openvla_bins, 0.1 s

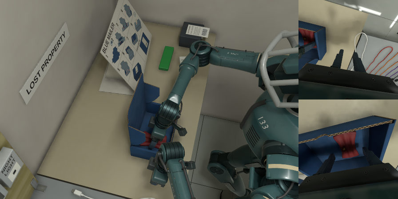R 21 148 1256, -23 52 82, -25 78 -57, 86. L 22 267 1062, -20 54 82, -25 78 -58, 30. Base. Camera 1150, 0 -60 -80

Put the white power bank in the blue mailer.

128 121 118 128 128 128 199 128 128 128 128 128 128 70 128 128 128
